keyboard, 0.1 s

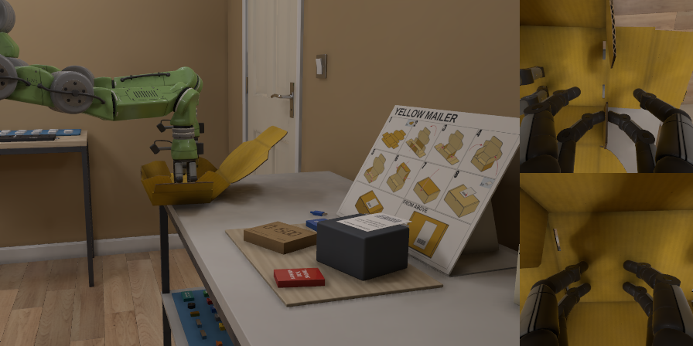R -204 325 1457, 1 100 0, -22 0 98, 49, tips 19 -33 147, 18 32 146, -18 33 147, -18 -33 147. L -215 285 1615, 0 100 0, -22 0 98, 75, tips 18 46 147, 18 -45 147, -18 -7 142, -18 7 142. Base. Camera 1123, 0 18 98, 100 0 0

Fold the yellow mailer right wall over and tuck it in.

R> z6 L> a4 f2 s2
